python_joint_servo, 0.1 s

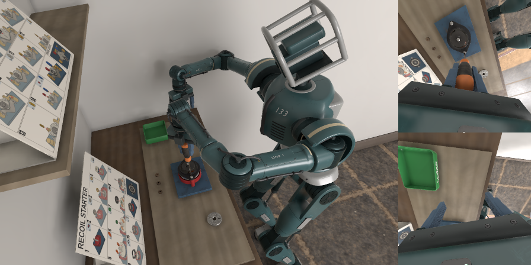R joints 53 74 -44 108 -97 102 -80, 403 -398 161, 1 -1 -100, -94 -33 0, 92. L joints 98 8 -84 82 98 -96 -53, 455 -31 240, -1 -3 -100, -80 60 -1, 29. Torso joints 403. Base. Camera 523 754 1030, -12 -74 -67, -97 24 -10
right.servo_j([0.917, 1.299, -0.772, 1.889, -1.686, 1.773, -1.396])
right.gripper.move(0.092)
left.servo_j([1.716, 0.147, -1.474, 1.423, 1.712, -1.684, -0.927])
left.gripper.move(0.029)
torso.move(0.403)
base.move(0.000, 0.000, 0.000)

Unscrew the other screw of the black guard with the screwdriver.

right.servo_j([0.918, 1.299, -0.771, 1.889, -1.685, 1.774, -1.396])
left.servo_j([1.698, 0.136, -1.449, 1.405, 1.699, -1.715, -1.474])
left.gripper.move(0.001)
